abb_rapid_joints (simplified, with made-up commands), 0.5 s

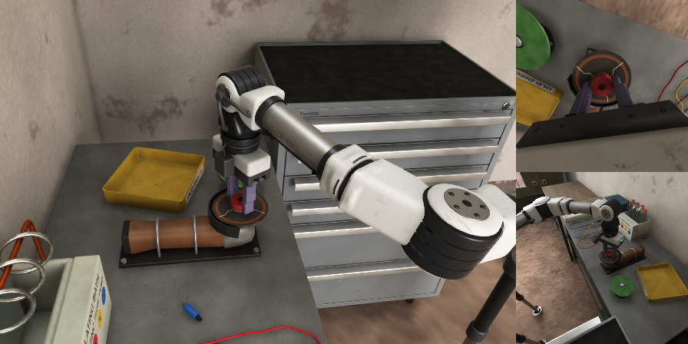R joints -25 97 83 82 84 99 92, 799 -159 109, -1 0 -100, -51 86 0, 38. Torso joints 506. Base. Camera 862 466 625, -12 -80 -58, -99 12 4
MoveAbsJ [-25.3,96.9,82.6,81.6,84.0,98.6,92.3], v10, fine, tool0;
g_MoveTo 38.3;
Set_torso [506.0];
Set_base [0.0,0.0,0.0];

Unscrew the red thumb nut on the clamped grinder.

MoveAbsJ [-25.1,98.4,84.3,81.5,82.6,97.4,27.3], v20, fine, tool0;
g_MoveTo 32.4;
Set_base [0.1,0.0,0.0];
